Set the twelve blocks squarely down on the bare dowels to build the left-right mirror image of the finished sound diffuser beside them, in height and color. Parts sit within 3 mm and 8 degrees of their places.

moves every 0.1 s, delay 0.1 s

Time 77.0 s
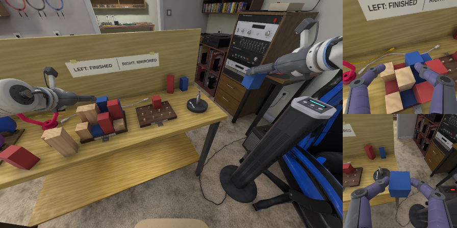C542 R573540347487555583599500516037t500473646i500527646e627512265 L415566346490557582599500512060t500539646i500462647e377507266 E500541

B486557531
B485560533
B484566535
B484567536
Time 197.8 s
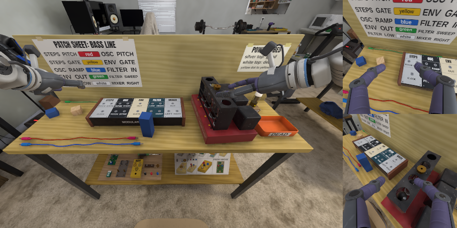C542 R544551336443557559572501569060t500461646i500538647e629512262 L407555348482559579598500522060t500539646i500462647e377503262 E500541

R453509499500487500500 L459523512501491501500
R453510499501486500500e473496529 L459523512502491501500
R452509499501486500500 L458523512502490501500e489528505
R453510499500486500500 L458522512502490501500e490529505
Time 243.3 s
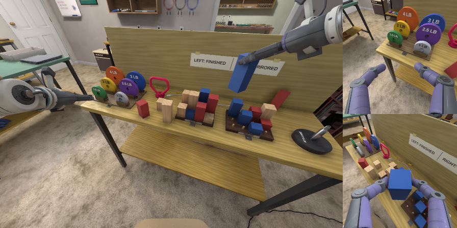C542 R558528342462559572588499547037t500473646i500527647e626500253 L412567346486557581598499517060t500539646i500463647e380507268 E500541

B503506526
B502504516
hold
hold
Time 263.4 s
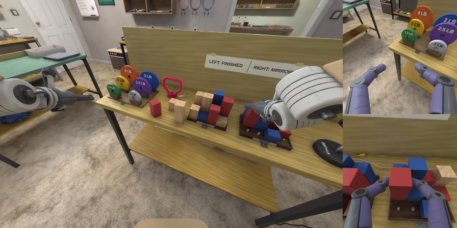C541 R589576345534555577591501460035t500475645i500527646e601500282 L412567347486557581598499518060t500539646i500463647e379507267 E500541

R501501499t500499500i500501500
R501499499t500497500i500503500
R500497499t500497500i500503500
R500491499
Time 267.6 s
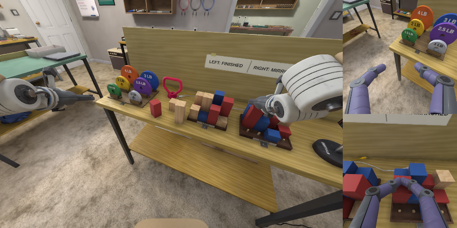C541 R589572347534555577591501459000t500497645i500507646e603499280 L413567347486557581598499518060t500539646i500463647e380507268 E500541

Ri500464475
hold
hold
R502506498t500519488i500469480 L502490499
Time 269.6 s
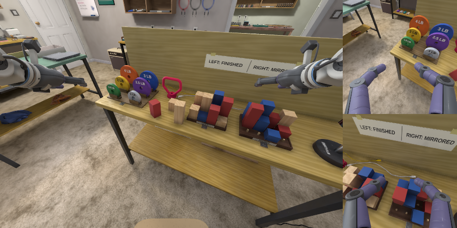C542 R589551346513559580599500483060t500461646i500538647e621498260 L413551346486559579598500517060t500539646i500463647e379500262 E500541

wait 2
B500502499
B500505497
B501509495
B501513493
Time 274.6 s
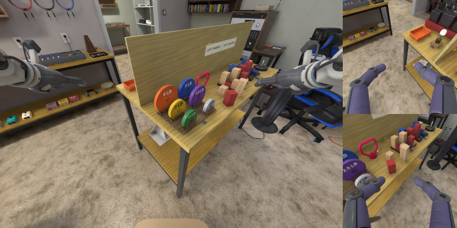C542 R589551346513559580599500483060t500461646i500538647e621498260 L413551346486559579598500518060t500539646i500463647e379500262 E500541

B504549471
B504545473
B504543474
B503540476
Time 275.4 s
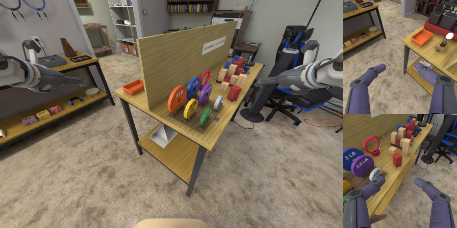C542 R589551346514559580599500483060t500461646i500538647e621498260 L413551346486559579598500517060t500539646i500463647e380500262 E500541

B502523486
B501519489
B501516491
B501512493
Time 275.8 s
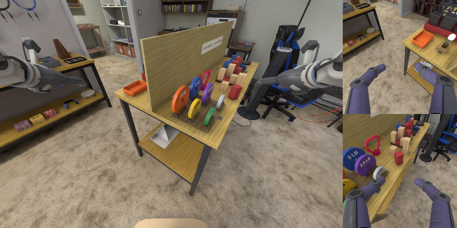C542 R589551346514559580599500483060t500461646i500538647e621498260 L413551346486559579598500517060t500539646i500463647e380500262 E500541

B501507495
B500504497
hold
B500503498
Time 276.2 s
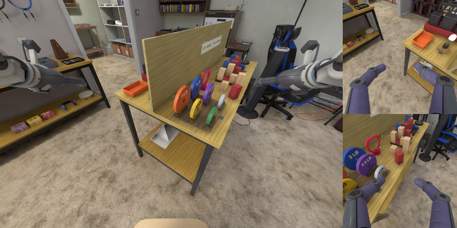C542 R589551346514559580599500483060t500461646i500538647e621498259 L413551346486559579598500517060t500539646i500463647e380500261 E500541

B501507496
B501511493
B501515491
B501519489
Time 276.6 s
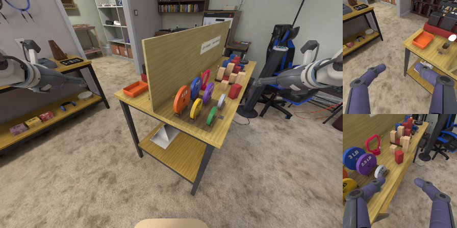C542 R588551346513559580599500483060t500461646i500538647e621498260 L413551346486559579598500518060t500539646i500463647e379500262 E500541

B501523486
B502526484
B503530482
B503533480
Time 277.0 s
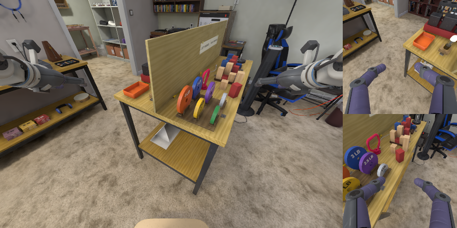C542 R589551346513559580599500483060t500461646i500538647e621498260 L413551346486559579598500518060t500539646i500463647e379500262 E500541

B503537478
B503540476
B503544473
B504547471
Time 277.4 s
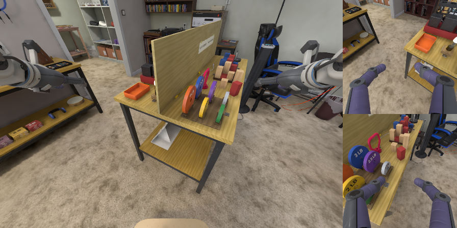C542 R589551346513559580599500483060t500461646i500538647e621498260 L413551346486559579598500518060t500539646i500463647e379500262 E500541

B504549470
B505553468
B505556466
B505557466
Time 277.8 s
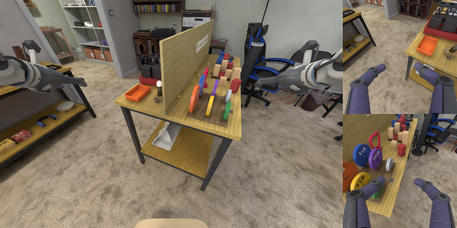C542 R588551346513559580599501483060t500461646i500538647e621499260 L413551346486559579598500518060t500539646i500463647e379500262 E500541

B505559464
B506561462
B506565460
B506565461
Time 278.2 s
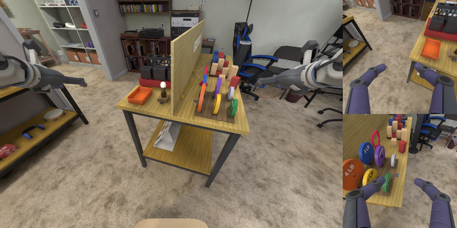C542 R588551346513559580599501483060t500461646i500538647e618499258 L413551346486559579598500518060t500539646i500463647e376500264 E500541

B507569459
B507570458
B507570457
B507572456
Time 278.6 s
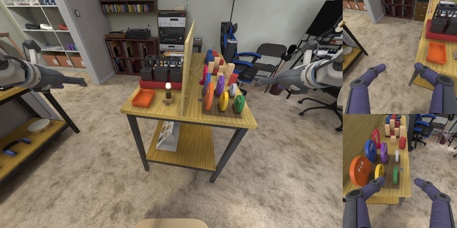C542 R589551346513559580599500483060t500461646i500538647e621499260 L413551346486559579598500518060t500539646i500463647e380500262 E500541

B507574455
B508575454
B508573456
B507574455
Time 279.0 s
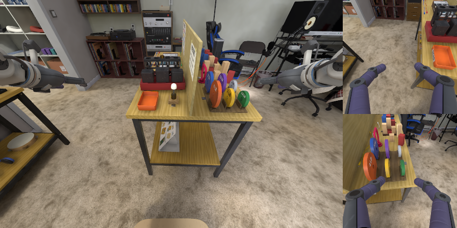C541 R589551346513558580599500483060t500461646i500538647e621499260 L413551346486559579598500518060t500539646i500463647e380500262 E500541

B507574455
B508576453
B508573455
B507575455
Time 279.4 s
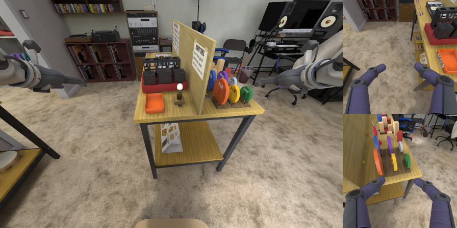C541 R589551346513558580599500483060t500461646i500538647e621499260 L413551346486559579598500518060t500539646i500463647e380500262 E500541

B507574455
B508574455
B507573456
B507572457
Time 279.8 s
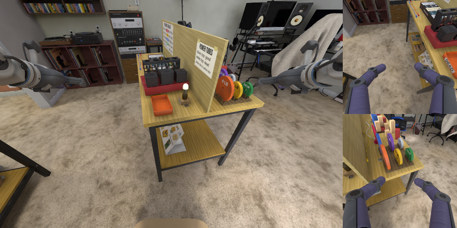C541 R589551346513558580599500483060t500461646i500538647e621499260 L413551346486559579598500518060t500539646i500463647e380500262 E500541

B507570457
B507566459
B506567459
B506565461
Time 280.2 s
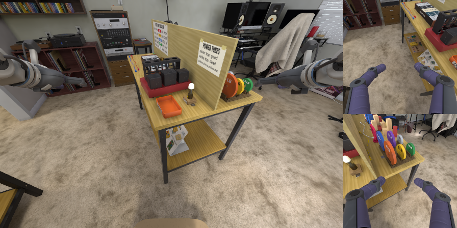C542 R589551346514559580599500483060t500461646i500538647e621499260 L413551346486559579598500517060t500539646i500463647e380500262 E500541

B506562463
B506561463
B505558464
B505555466
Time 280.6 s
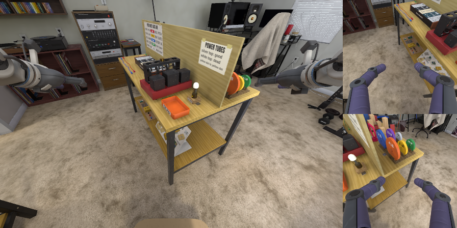C542 R589551346514559580599500483060t500461646i500538647e621499260 L413551346486559579598500517060t500539646i500463647e380500262 E500541

B505552469
B505550470
B504546472
B503543474
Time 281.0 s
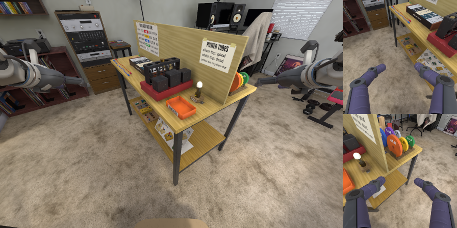C542 R589551346514559580599500483060t500461646i500538647e621498260 L413551346486559579598500517060t500539646i500463647e380500262 E500541

B503540475
B503537477
B503534480
B502530482
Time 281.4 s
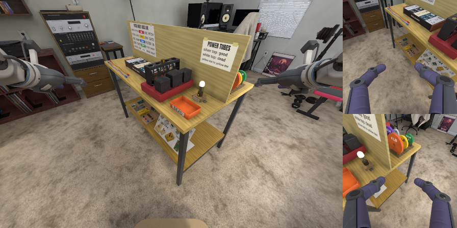C542 R589551346514559580599500483060t500461646i500538647e621498260 L413551346486559579598500517060t500539646i500463647e380500262 E500541

B502526484
B502523486
B501519489
B501515491
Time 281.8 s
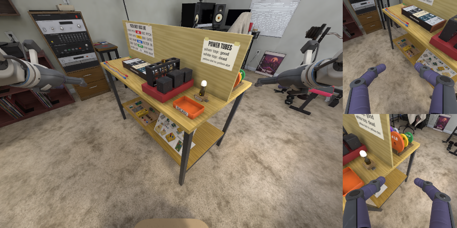C542 R589551346514559580599500483060t500461646i500538647e620498259 L413551346486559579598500517060t500539646i500463647e379500262 E500541

B501511493
B500507495
B500503498
hold
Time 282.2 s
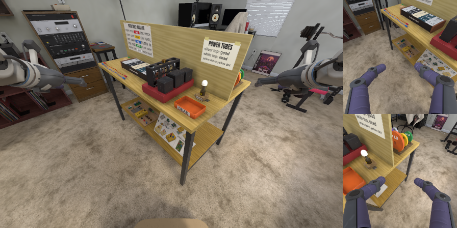C542 R589551346514559580599500483060t500461646i500538647e621498259 L413551346486559579598500517060t500539646i500463647e380500262 E500541

hold
hold
hold
hold
B501501500
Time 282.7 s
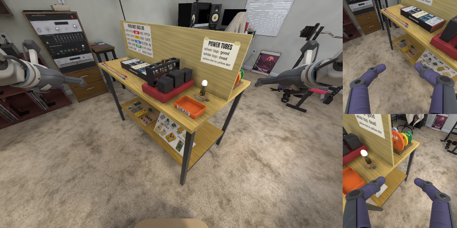C542 R589551346514559580599500483060t500461646i500538647e621498260 L413551346486559579598500517060t500539646i500463647e379500262 E500541

B503504499
B505507498
B507511498
B510514497
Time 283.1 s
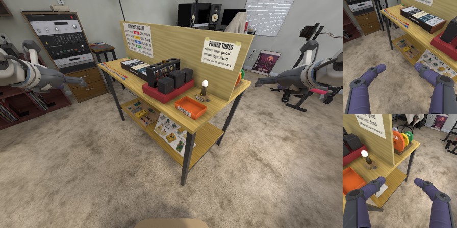C542 R589551346513559580599500483060t500461646i500538647e621498260 L413551346486559579598500518060t500539646i500463647e380500261 E500541

B513518496
B514520496
B516523495
B520527494
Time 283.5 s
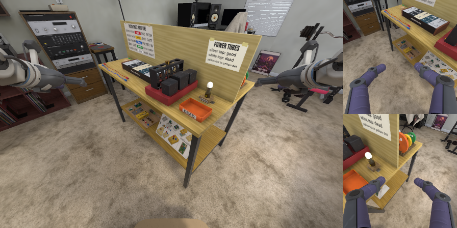C542 R589551346513559580599500483060t500461646i500538647e622499259 L413551346486559579598500518060t500539646i500463647e381500261 E500541

B522531494
B523533494
B525535493
B528539492
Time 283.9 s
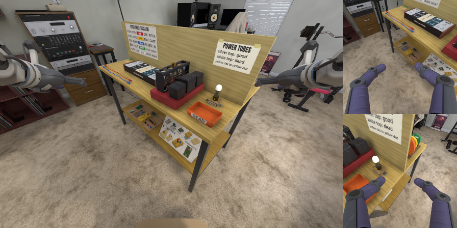C542 R589551346514559580599500483060t500461646i500538647e623499259 L413551346486559579598500517060t500539646i500463647e381500260 E500541

B530541491
B532544491
B533546490
B534547490
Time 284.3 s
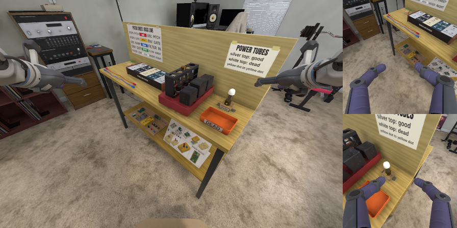C542 R589551346514559580599500483060t500461646i500538647e623498258 L413551346486559579598500517060t500539646i500463647e382500260 E500541

B537551490
B538553489
B538553489
B540556488
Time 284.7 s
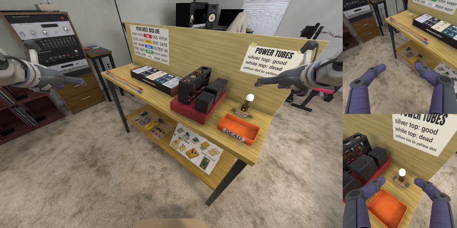C542 R589551346514559580599500483060t500461646i500538647e624499258 L413551346486559579598500517060t500539646i500463647e382500259 E500541

B541557488
B542558488
B542558488
B544561487
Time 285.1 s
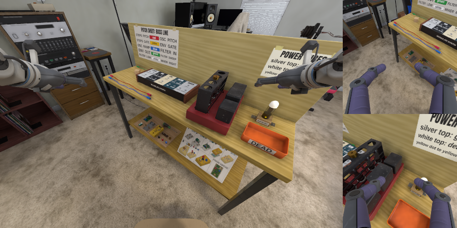C542 R589551346514559580599500483060t500461646i500538647e621498260 L413551346486559579598500518060t500539646i500463647e380500262 E500541

B543559488
B543559488
B544561487
B543560487
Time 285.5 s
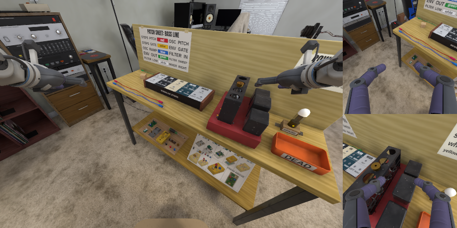C542 R589551346514559580599500483060t500461646i500538647e624498258 L413551346486559579598500517060t500539646i500463647e383500259 E500541

B543559488
B544560488
B544560487
B543559487
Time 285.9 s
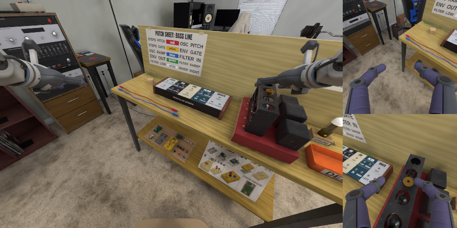C542 R589551346514559580599500483060t500461646i500538647e624498258 L413551346486559579598500517060t500539646i500463647e383500259 E500541

B542558488
B541557488
B541557488
B539555489
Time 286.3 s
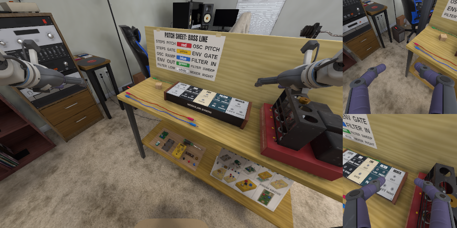C541 R589551346513558580599500483060t500461646i500538647e624498258 L413551346486559579598500517060t500539646i500463647e382500259 E500541

B537552490
B536550490
B536549489
B534547490
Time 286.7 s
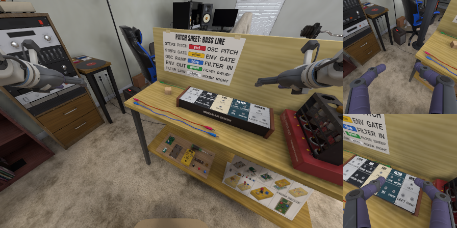C542 R589551346514559580599500483060t500461646i500538647e621498260 L413551346486559579598500517060t500539646i500463647e380500262 E500541

B532545491
B531543491
B529540491
B526536492
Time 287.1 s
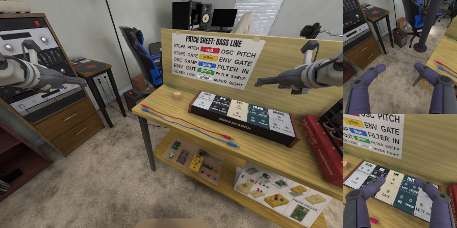C542 R589551346514559580599500483060t500461646i500538647e623498258 L413551346486559579598500517060t500539646i500463647e382500260 E500541

B524534493
B522531494
B521529494
B518525495
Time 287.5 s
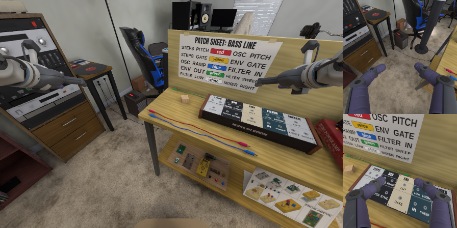C542 R589551346514559580599500483060t500461646i500538647e623498259 L413551346486559579598500517060t500539646i500463647e381500260 E500541

B515522496
B513518496
B511516496
B508512497
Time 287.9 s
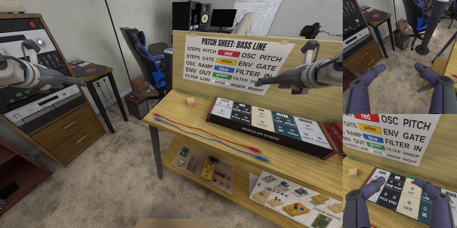C542 R589551346514559580599500483060t500461646i500538647e622498259 L413551346486559579598500517060t500539646i500463647e380500261 E500541

B506508498
B504505499
hold
hold
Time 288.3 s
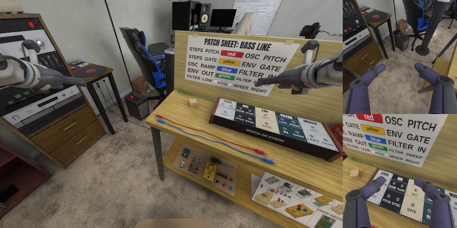C542 R589551346514559580599500483060t500461646i500538647e621498259 L413551346486559579598500517060t500539646i500463647e380500261 E500541

hold
hold
hold
R494503503500499500500
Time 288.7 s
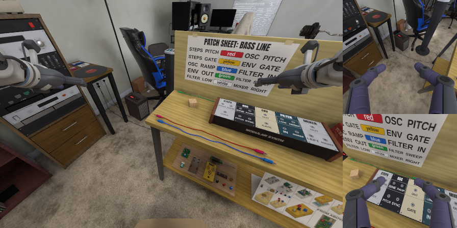C542 R589551346514559580599500483060t500461646i500538647e621498260 L413551346486559579598500517060t500539646i500463647e379500262 E500541

R487507508
R478513515501498500500
R471517520501496500500
R468520522501496500500
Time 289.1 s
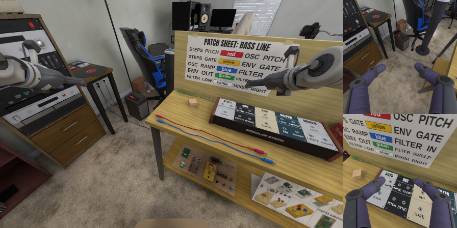C542 R583555350512558580599500485060t500461646i500538647e617498266 L413551346486559579598500518060t500539646i500463647e379500262 E500541

R466522523501496500500
R465523524502495500500
R465523525502495500500e471512529
R464523525501495500500
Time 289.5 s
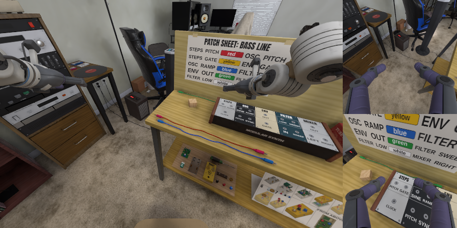C542 R569565361508557582600500491060t500461646i500538647e606501279 L413551346486559579598500518060t500539646i500463647e380500261 E500541

R465522524501495500500
R465522524502495501500
R465522525502495500500
R465523525501496500500
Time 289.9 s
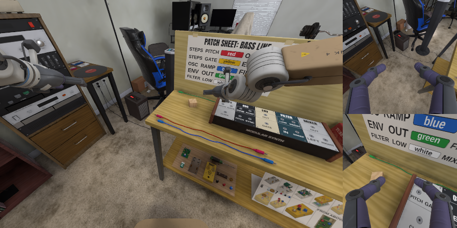C542 R553575372502556583600500498060t500461646i500538647e593508290 L413551346486559579598500518060t500539646i500463647e380500261 E500541

R467522524501496500500
R470522522502496500500
R474521519502496500500
R482516513501497501500
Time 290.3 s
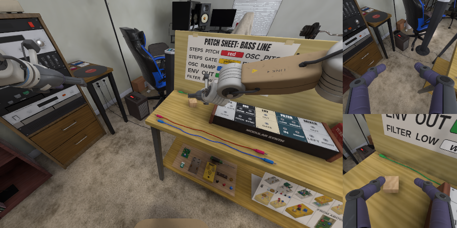C542 R536588384497555583600499504060t500461646i500538647e579519297 L413551346486559579598500518060t500539646i500463647e380500261 E500541

R490512507501498501500e492520507
R497506503e501515503
hold
hold
